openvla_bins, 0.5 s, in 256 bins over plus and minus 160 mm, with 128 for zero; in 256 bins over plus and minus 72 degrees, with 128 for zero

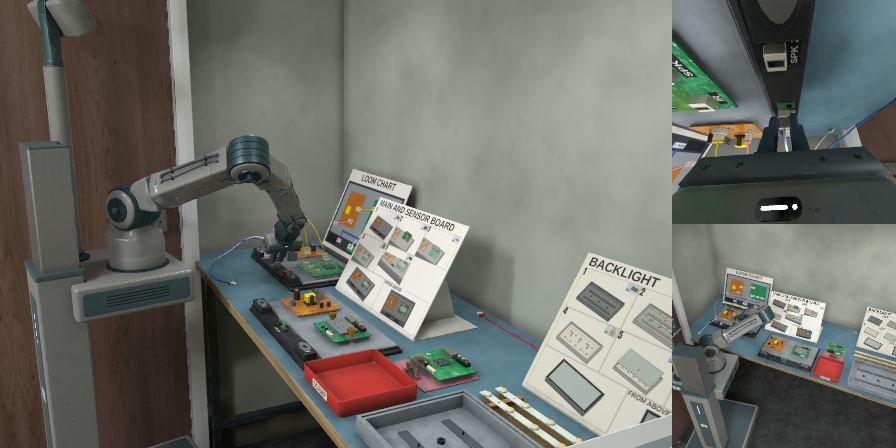R -187 109 1988, -27 57 77, -91 12 -40, 16. Base. Camera 1431, 0 -97 -23

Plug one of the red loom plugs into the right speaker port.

129 124 123 128 128 128 67 128 128 128
